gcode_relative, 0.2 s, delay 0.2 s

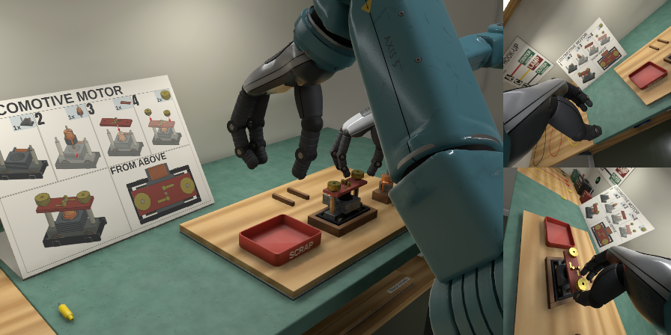R 505 -30 118, 0 0 -100, 81 58 0, 33, tips 15 23 124, 24 71 126, 6 71 125. L 406 396 282, 0 0 -100, -100 0 0, 42, tips 15 -19 125, 23 -75 126, 6 -76 126. Base. Camera 114 822 472, 57 -74 -36, -79 -61 1

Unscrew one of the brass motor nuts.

T1 G91 G1 X0.9 Y0.2 Z-0.1 A0.1 B-0.1 C-24.4 S32.6
T2 G91 G1 X0.0 Y0.0 Z0.0 A0.0 B0.0 C0.0 S42.0
